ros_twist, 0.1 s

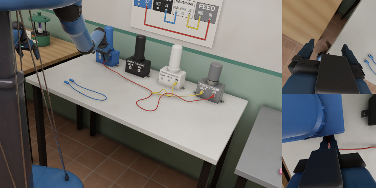R 738 -247 854, 34 -15 -93, -40 -91 0, 13. L 487 180 909, 43 -4 -90, -2 -100 3, 94. Base. Camera -1056 -620 1593, 88 5 -48, 11 -99 10

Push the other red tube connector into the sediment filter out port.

right_twist: {linear: {x: 0.000, y: 0.000, z: 0.000}, angular: {x: 0.00, y: 0.00, z: 0.00}}
right_gripper: {position: 0.000}
left_twist: {linear: {x: 0.000, y: 0.000, z: 0.000}, angular: {x: 0.00, y: 0.00, z: 0.00}}
left_gripper: {position: 0.094}
cmd_vel: {linear: {x: 0.000, y: 0.000}, angular: {z: 0.00}}
